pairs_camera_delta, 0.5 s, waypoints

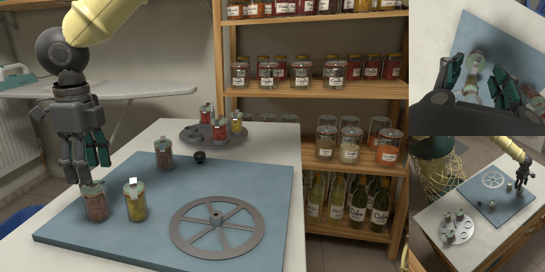R -238 66 601, 5 93 37, 19 -38 91, 63. Base. Camera 410, -6 -93 -37

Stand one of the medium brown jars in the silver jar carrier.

position x=+4 y=+63 z=+24 rotation rx=+0.0 ry=-0.5 rz=-0.2 | base forward=+0 left=+0 turn_left=+0.0
